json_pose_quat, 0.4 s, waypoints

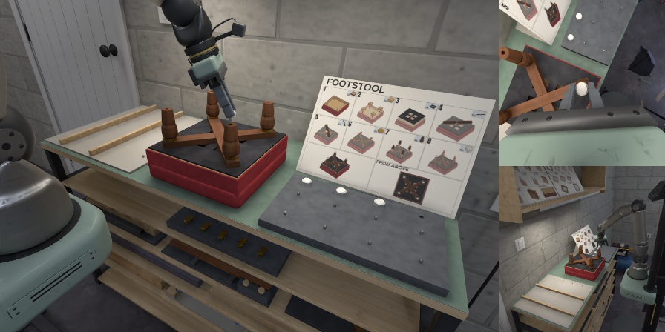R 427 -160 242, 19 -35 -92, -88 -47 0, 24. Base. Camera -91 -503 457, 75 42 -51, 50 -87 2
{"arm": {"position": [0.427, -0.160, 0.242], "rotation": [0.104, 0.840, -0.503, 0.173], "gripper": 0.024}, "base": [0.000, 0.000, 0.000]}

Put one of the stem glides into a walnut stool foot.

{"arm": {"position": [0.427, -0.160, 0.225], "rotation": [0.106, 0.839, -0.505, 0.171], "gripper": 0.000}}
